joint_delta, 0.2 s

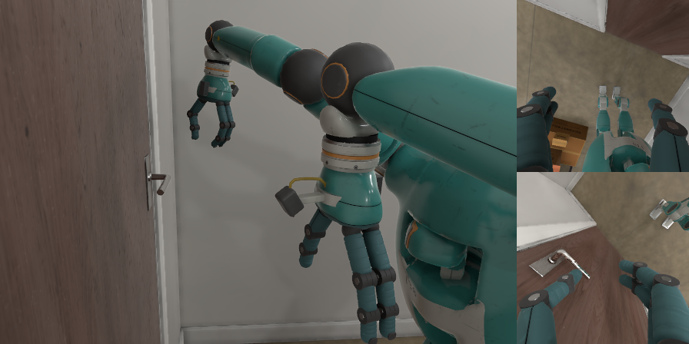R joints 146 13 95 95 66 98 -26, 440 -452 1144, 14 -5 -99, -57 81 -12, 53, tips 0 -39 146, 12 31 147, -12 31 147. L joints 123 62 -65 105 -67 103 -15, 440 122 1078, 0 0 -100, 0 -100 0, 126, tips 0 75 145, 12 -74 147, -12 -74 147. Torso joints 415. Camera 679 453 1330, -37 -89 -28, -93 38 2

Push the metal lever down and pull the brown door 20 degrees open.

R492513525474530477448490t500504499i500495499m500495499 L500499499499500501500500
